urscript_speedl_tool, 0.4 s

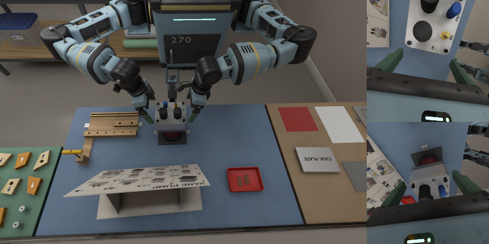R -120 621 440, 27 96 0, -3 1 100, 110. L 39 619 448, -25 97 -1, -4 0 100, 110. Base. Camera 1643, 2 85 52, 100 -2 0

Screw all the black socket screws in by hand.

speedl(in_tool([-0.053, -0.004, 0.000, 0.03, 0.40, 0.17]), a=5) # right
rq_move(0) # right
speedl(in_tool([0.056, -0.014, 0.005, -0.02, -0.38, 0.17]), a=5) # left
rq_move(0) # left
set_base([0.000, 0.000, 0.000])
